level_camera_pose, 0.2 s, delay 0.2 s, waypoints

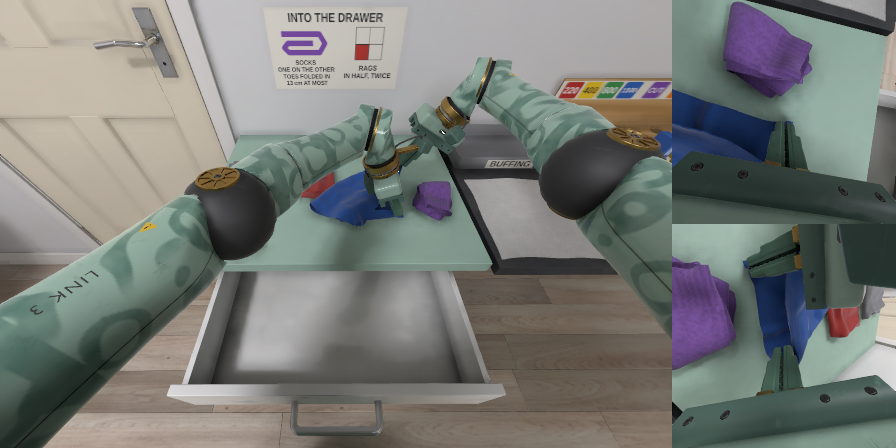R 165 358 519, -52 85 8, -85 -52 -2, 2. L 141 417 410, 38 92 -1, -3 0 -100, 2. Base. Head 0 49. Camera 1193, 0 75 66, 100 0 0
R541589380448585508415448498002 L535604353538592499497500400002 B500500500 E500500

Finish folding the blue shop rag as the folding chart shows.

R541587380449586509414449498002 L533599351539592498497500400000
